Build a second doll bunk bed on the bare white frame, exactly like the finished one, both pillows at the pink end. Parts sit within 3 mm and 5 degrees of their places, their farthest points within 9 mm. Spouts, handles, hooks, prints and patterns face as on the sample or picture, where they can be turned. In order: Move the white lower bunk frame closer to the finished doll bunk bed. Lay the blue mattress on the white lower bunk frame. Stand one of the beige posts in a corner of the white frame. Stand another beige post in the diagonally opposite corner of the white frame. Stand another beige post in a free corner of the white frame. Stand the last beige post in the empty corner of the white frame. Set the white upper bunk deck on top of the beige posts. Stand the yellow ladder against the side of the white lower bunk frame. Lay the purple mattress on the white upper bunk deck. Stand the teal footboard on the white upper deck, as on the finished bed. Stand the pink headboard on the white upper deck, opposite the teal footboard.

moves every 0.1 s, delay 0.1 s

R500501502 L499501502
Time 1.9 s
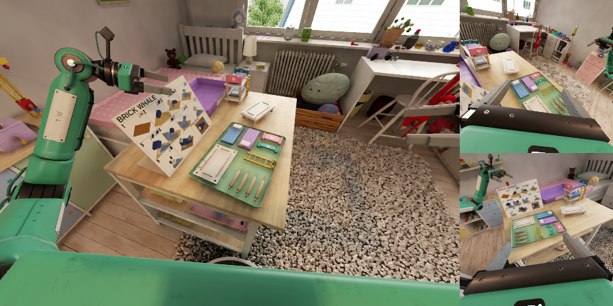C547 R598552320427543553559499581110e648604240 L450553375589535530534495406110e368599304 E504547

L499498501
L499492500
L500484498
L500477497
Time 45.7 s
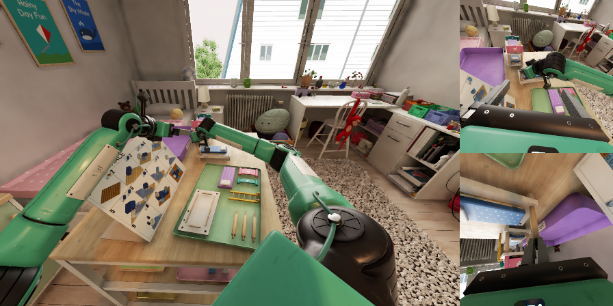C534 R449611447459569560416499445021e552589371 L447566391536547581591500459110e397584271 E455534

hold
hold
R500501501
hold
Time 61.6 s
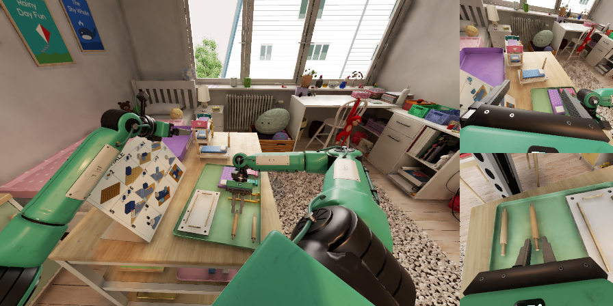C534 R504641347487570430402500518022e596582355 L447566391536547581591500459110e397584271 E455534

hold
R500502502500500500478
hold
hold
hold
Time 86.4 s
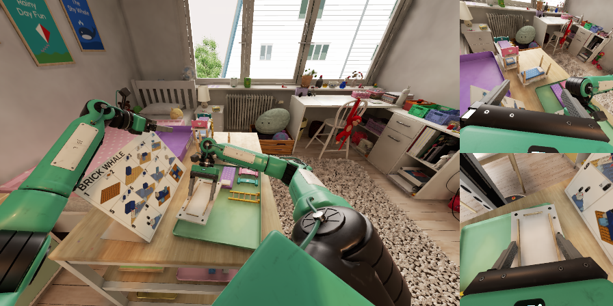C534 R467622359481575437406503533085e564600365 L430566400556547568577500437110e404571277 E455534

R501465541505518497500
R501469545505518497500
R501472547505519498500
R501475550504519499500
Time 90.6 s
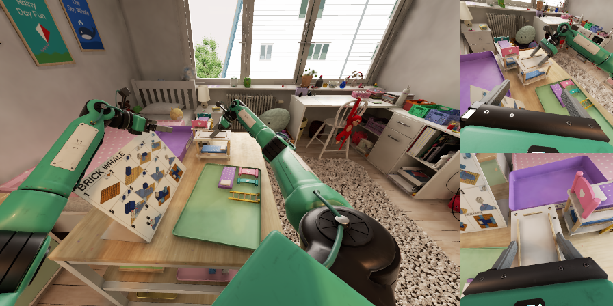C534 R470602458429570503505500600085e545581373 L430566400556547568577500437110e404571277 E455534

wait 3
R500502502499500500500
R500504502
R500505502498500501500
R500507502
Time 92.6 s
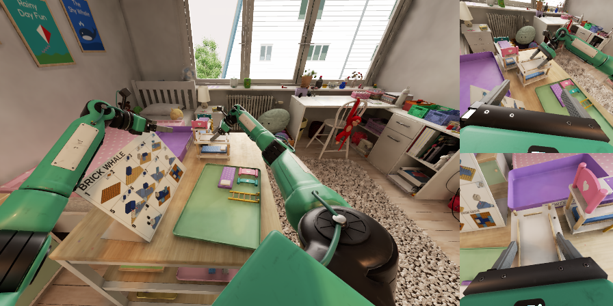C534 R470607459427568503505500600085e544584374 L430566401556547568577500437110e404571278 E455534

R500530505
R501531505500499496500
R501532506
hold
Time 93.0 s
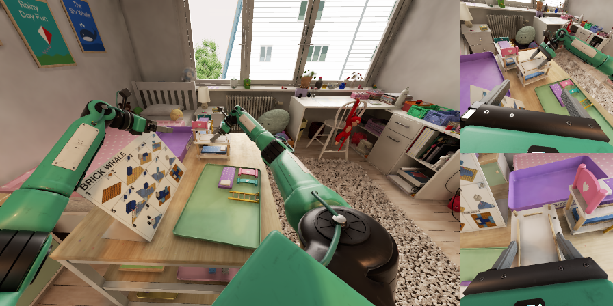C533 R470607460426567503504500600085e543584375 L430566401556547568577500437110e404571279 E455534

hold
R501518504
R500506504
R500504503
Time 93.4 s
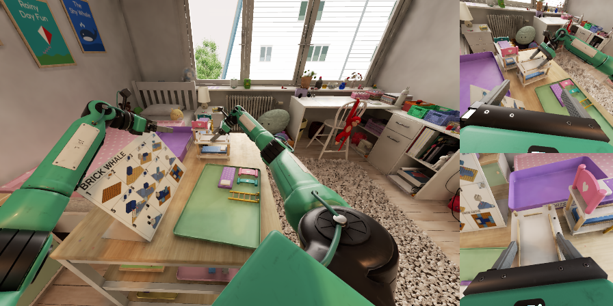C534 R470607459427568503504500600085e544583374 L430566401556547568577500437110e405571279 E455534

R500503502500500498510
hold
hold
hold
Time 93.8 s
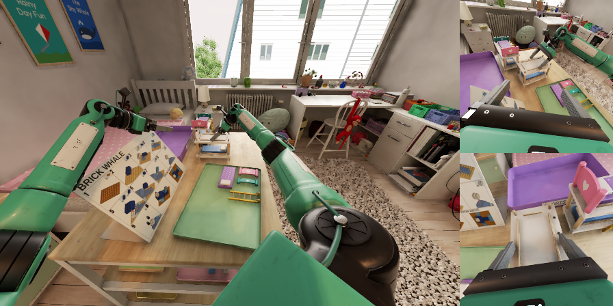C534 R470607458429570503504500600095e544583373 L430566400556547568577500437110e404571277 E455534

hold
hold
R501500502
R503496502
R506489498
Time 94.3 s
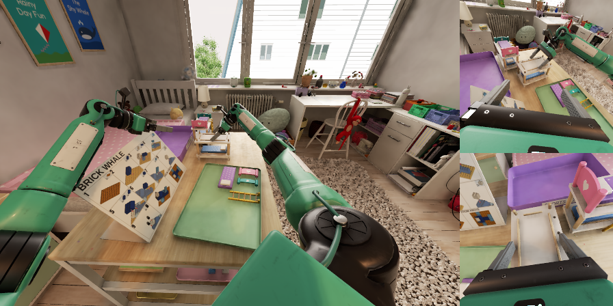C534 R471606458429570503504500600095e545583373 L430566400556547568577500437110e404571277 E455534

R509486492500501500500
R513487481
R515490470500501500500
R517494461500502500500
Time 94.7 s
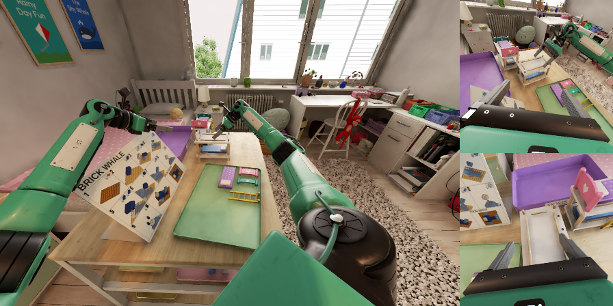C534 R477599447429571505506499600095e560585370 L430566400556547568577500437110e404571277 E455534

R517497456500502500461
R517500454
R517503454499501500500
R517505454499502501500
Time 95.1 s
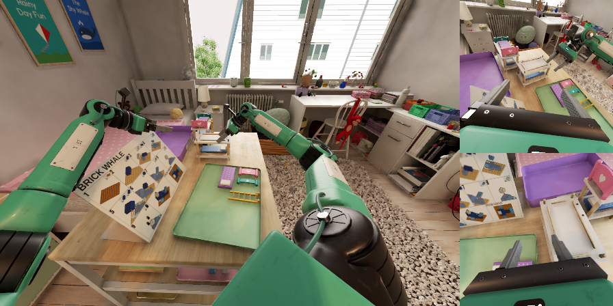C534 R484599427430571507509499600056e584583361 L430566400556547568577500437110e404571277 E455534

R517507454
R517510454499501500500
R517512455499501500500
R517515456500501500500
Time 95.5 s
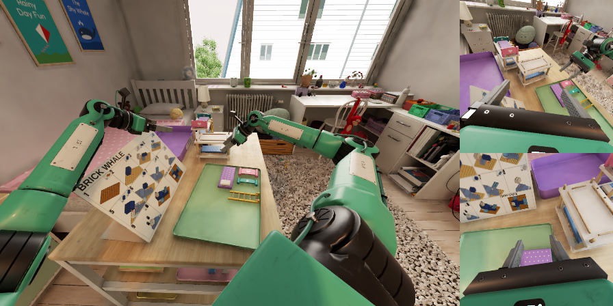C534 R492603406430571509512500599056e604566350 L430566400556547568577500437110e404571277 E455534

R517517457500501500500
R516521458499501500500
R516524460499502500500
R515529462
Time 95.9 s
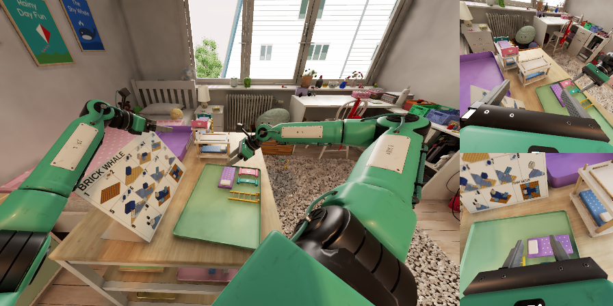C534 R497610390430571510514500599056e612544341 L430566401556547568577500437110e404571277 E455534

R515532464500501501500
R513533468500501501500
R511532474500501500500
R507526482499501499500
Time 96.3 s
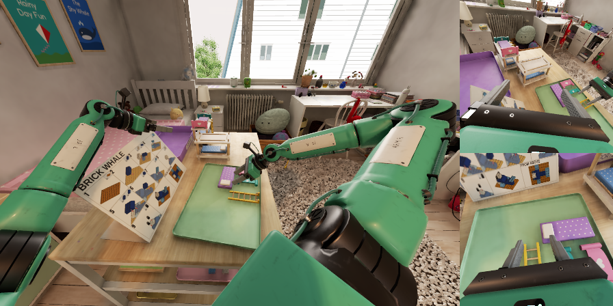C534 R503623375430570512517500599056e613537337 L430566401556547568577500437110e404571278 E455534

R505518489
R503510496
R501504500500500500500
hold
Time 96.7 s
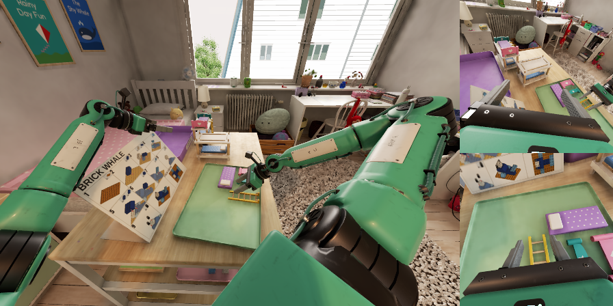C534 R504628372430571512517500598056e612537338 L430566401556547568577500437110e404571277 E455534

hold
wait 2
R502502502
R502502501
hold
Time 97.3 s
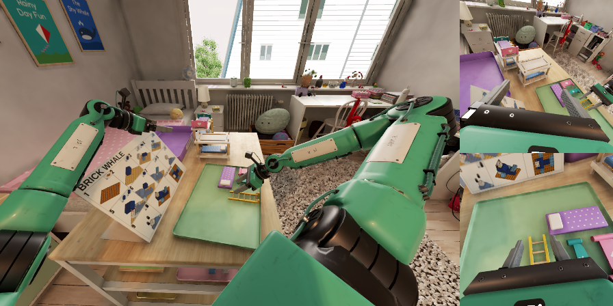C534 R504628372430571512517500598056e612536337 L430566401556547568577500437110e404571277 E455534

hold
hold
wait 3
R499506502500500500508
R497512502
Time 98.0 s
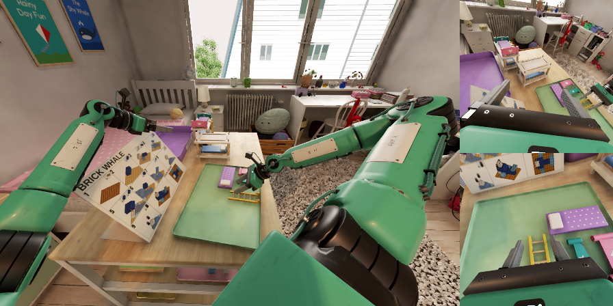C534 R504629372430571512517500598064e612537338 L430566401556547568577500437110e404571278 E455534

R494518502499500501500
R493522502
R494523503
R496520502
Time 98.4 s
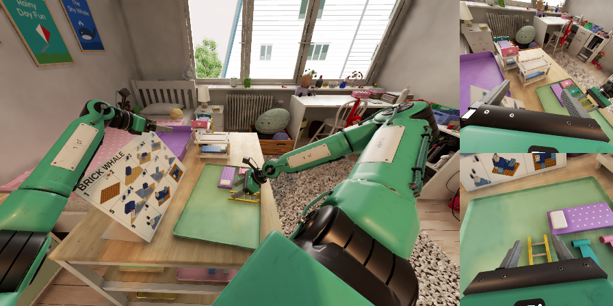C534 R501637372430570512517501598064e609542343 L430566401556547568577500437110e404571277 E455534

R498515502
R499511503
R500507503
hold
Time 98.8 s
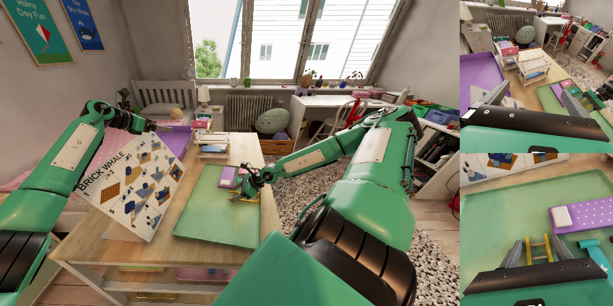C534 R499641372430570512518501598064e607545346 L430566401556547568577500437110e404571277 E455534

hold
R503502503500500500460
R502502503500500500460
R502502503500500500460
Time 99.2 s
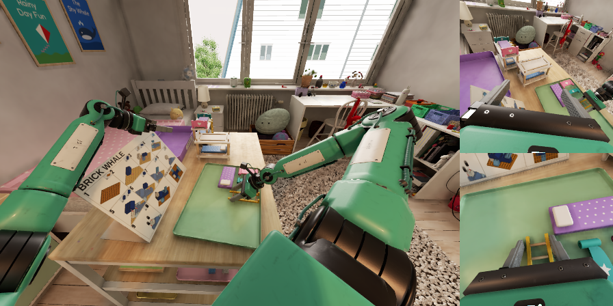C534 R499641372430570512518501598049e607545346 L430566401556547568577500437110e404571277 E455534

R502502503500500500490
R503502503500500500490
R503502503500500500490
hold
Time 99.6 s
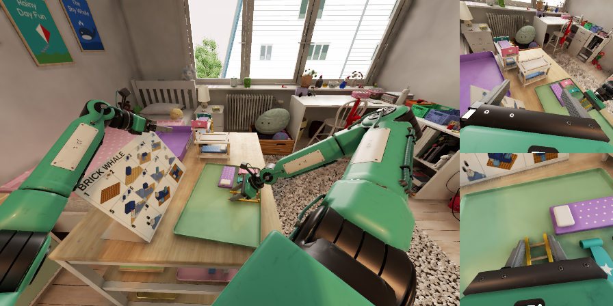C534 R499641372430570512518501598049e607545346 L430566401556547568577500437110e404571277 E455534

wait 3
R502498503
R501494503500501500500
R496491502
R489491499499501500500e491485504
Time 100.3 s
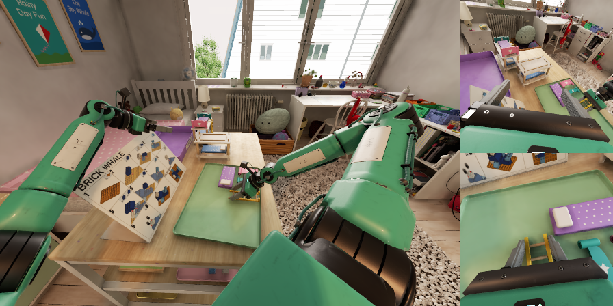C534 R498638372430570513519501598049e605541347 L430566401556547568577500437110e404571277 E455534

R481494496499502500500e504513500
R474497495500504500500e510541499
R468499497501505500500
R464502496501506500500
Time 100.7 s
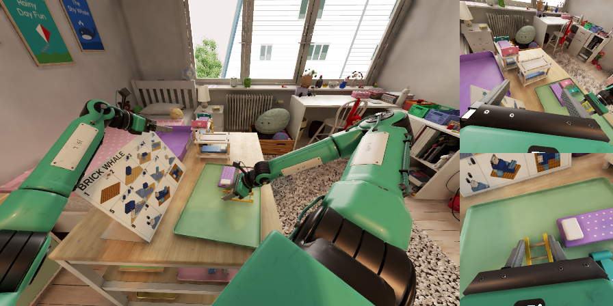C534 R488636369431570516523501597049e607555348 L430566401556547568577500437110e404571277 E455534

R465506495500505500500
R474509496500504500500
R485512498
R494512499500501500500
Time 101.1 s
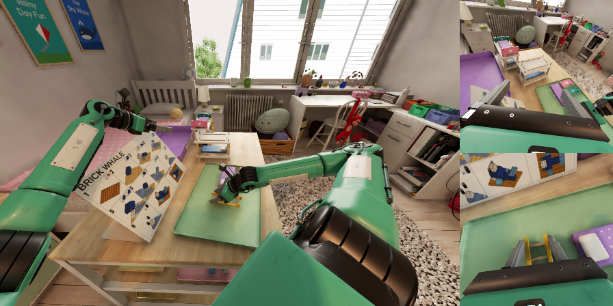C534 R477639367432571520529500596049e604577350 L430566401556547568577500437110e404571277 E455534

R499510500
R501508501
hold
hold
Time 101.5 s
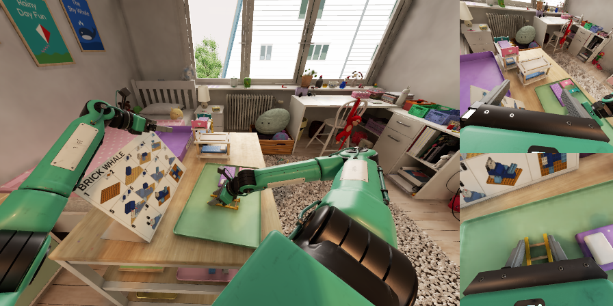C534 R476641367432570520529501596049e603579350 L430566401556547568577500437110e404571278 E455534

R500506502
hold
hold
R500506502500500499511
hold
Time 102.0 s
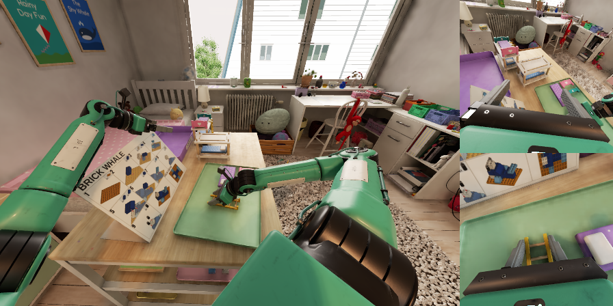C534 R476641367432570520529501596049e603579350 L430566401556547568577500437110e404571278 E455534

hold
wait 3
R500502501
R501497500
R505490499
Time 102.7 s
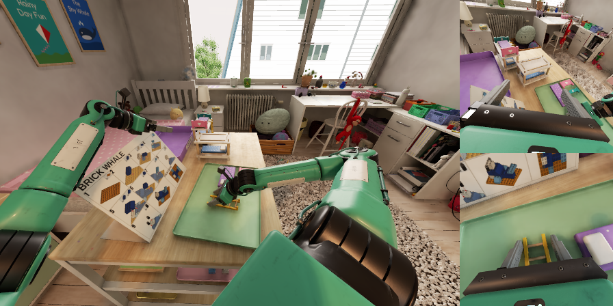C534 R476641367432570520529501596060e603578350 L430566401556547568577500437110e404571277 E455534

R512484498501500500503
R523484495501500500503
R534487492500500500503
R542491489500499500503
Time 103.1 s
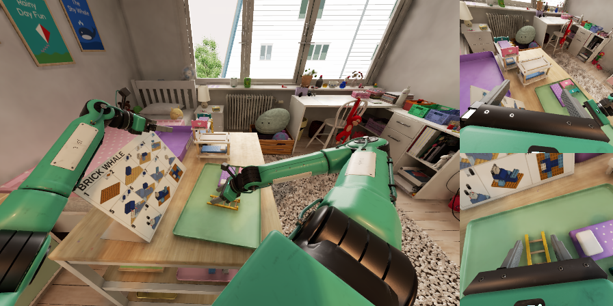C534 R484634364432570521530500596060e607556348 L430566400556547568577500437110e404571277 E455534

R546493487499499500503
R546494488e519453465
R543495490e524471461
R532497493e520482467
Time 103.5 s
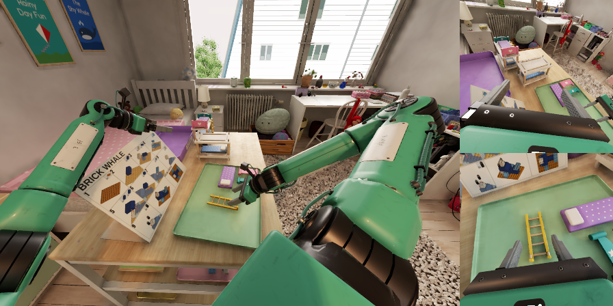C534 R505630358432570521529500596063e613534335 L430566401556547568577500437110e404571278 E455534

R520499495e512488478
R509501499e506494488
R503501502500500499500
R500502502
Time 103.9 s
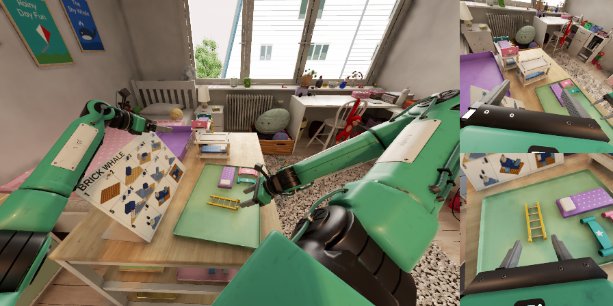C534 R511629356432570520529500596063e616531329 L430566401556547568577500437110e404571278 E455534

hold
hold
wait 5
R499501502
hold
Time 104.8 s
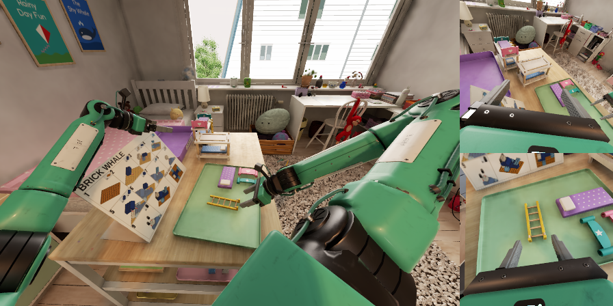C534 R510629356432571521529500596063e616531330 L430566401556547568577500437110e404571277 E455534

hold
hold
hold
Re505504494
Re508507492
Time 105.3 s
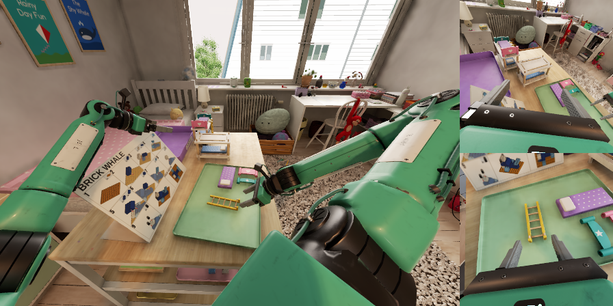C534 R510629356432571521529500596063e616532329 L430566401556547568577500437110e404571278 E455534

Re510510491
Re509511491
Re510511490
Re511513489
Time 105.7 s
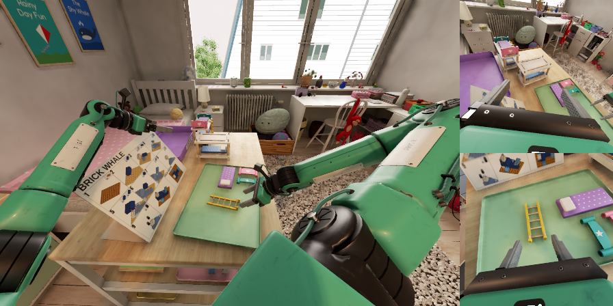C534 R510629356432571521529500596063e619536327 L430566401556547568577500437110e404571278 E455534

Re510515489
Re511515488
Re511516488
Re511518487
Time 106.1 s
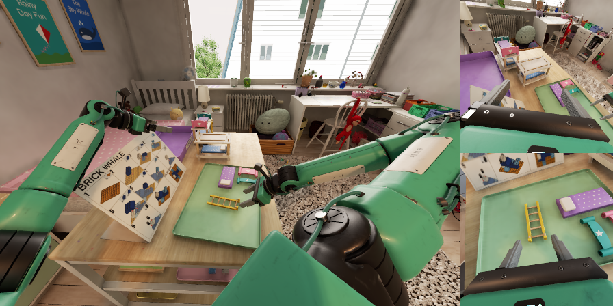C534 R510629356432571520529500596063e623543324 L430566401556547568577500437110e404571278 E455534

R501502502e510520487
Re509516488
hold
R500502501499501500500
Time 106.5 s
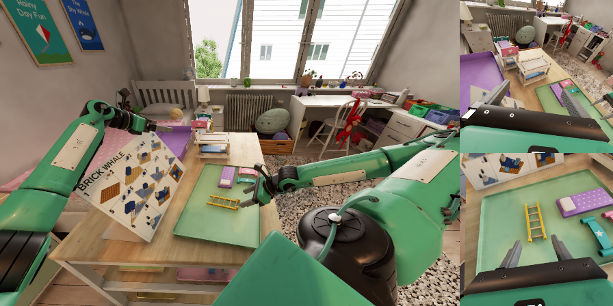C534 R510629356432570520529500596063e626549321 L430566401556547568577500437110e404571278 E455534

hold
R501501501500500500500
R501501502
R500504502
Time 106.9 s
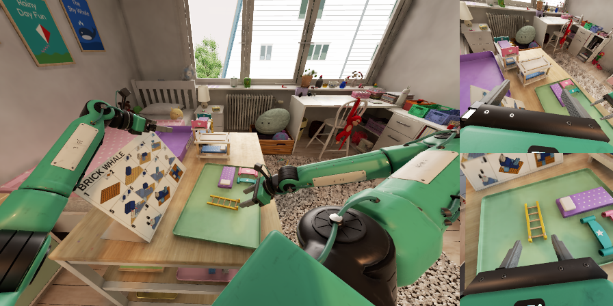C534 R510629356432571521529500596063e626549321 L430566401556547568577500437110e404571278 E455534

R499508502499499500500
R497513503499498500500
R496519504499498501500
R495521503499498501500
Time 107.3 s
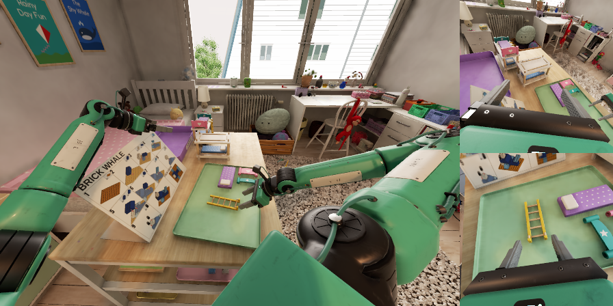C534 R509634357431570519527501596063e624551325 L430566401556547568577500437110e404571278 E455534

R496519503500498500500
R497515503
R499511502
R500508502
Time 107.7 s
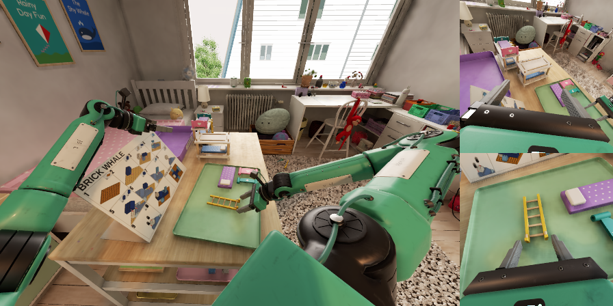C534 R507640357431570517525501597063e622555329 L430566401556547568577500437110e404571277 E455534

hold
hold
R501502501499500500460
R500502502499500500460
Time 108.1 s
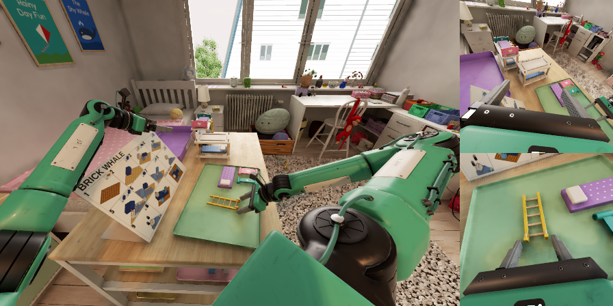C534 R507641357431570517525501597050e622555330 L430566401556547568577500437110e404571278 E455534

R500501502500500500460
R501502502500500500490
R501502502500500500490
R501502502500500500490
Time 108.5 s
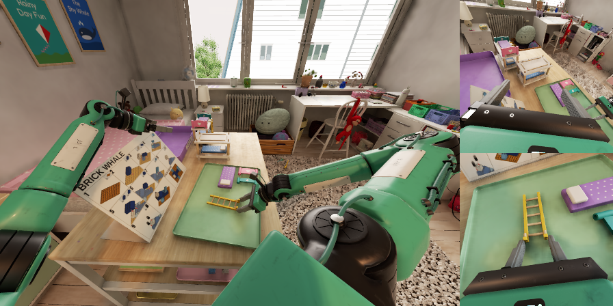C534 R507641357431570517525501597049e622555330 L430566401556547568577500437110e404571278 E455534

hold
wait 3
R501497502
R501491503
R499481505503498498500
